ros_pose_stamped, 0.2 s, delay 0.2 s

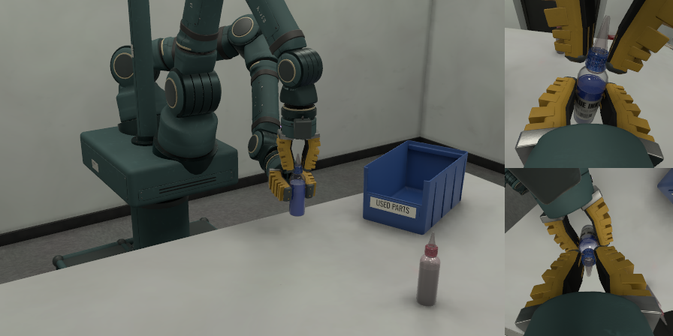R 115 -529 161, 0 0 -100, 89 -45 0, 13. L 116 -527 101, -24 -96 -17, -97 24 0, 29. Camera -582 -1469 584, 50 80 -35, 85 -53 -1
right_pose: {position: {x: 0.1151, y: -0.5288, z: 0.1611}, orientation: {x: -0.851, y: -0.525, z: -0.003, w: 0.001}}
right_gripper: {position: 0.0128}
left_pose: {position: {x: 0.1156, y: -0.5273, z: 0.1014}, orientation: {x: 0.471, y: -0.603, z: 0.396, w: 0.508}}
left_gripper: {position: 0.0288}

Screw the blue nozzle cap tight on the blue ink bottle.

right_pose: {position: {x: 0.1145, y: -0.5282, z: 0.1594}, orientation: {x: -0.993, y: -0.122, z: 0.000, w: 0.000}}
right_gripper: {position: 0.0067}
left_pose: {position: {x: 0.1158, y: -0.5274, z: 0.1023}, orientation: {x: 0.472, y: -0.604, z: 0.395, w: 0.507}}
left_gripper: {position: 0.0050}
